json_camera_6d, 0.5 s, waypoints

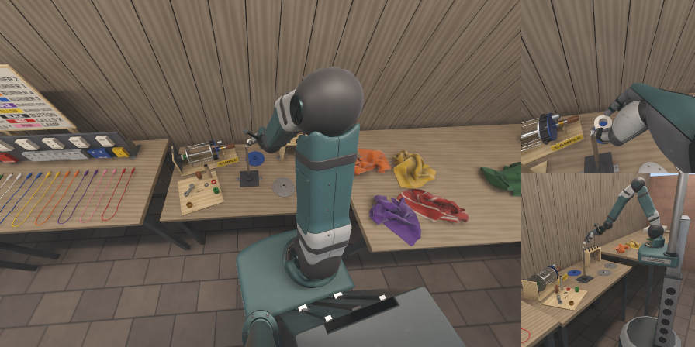R -44 -156 827, -58 22 78, 42 -74 53, 16, tips 16 26 125, 15 69 125, 6 44 65. Camera 926, 0 -58 -82
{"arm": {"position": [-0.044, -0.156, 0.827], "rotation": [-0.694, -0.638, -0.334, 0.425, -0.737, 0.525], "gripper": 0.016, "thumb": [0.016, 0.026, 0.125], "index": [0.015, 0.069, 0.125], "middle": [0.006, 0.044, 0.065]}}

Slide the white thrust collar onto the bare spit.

{"arm": {"position": [-0.065, -0.151, 0.846], "rotation": [-0.701, -0.622, -0.349, 0.401, -0.748, 0.528], "gripper": 0.001, "thumb": [0.016, 0.030, 0.124], "index": [0.016, 0.064, 0.125], "middle": [0.006, 0.044, 0.067]}}
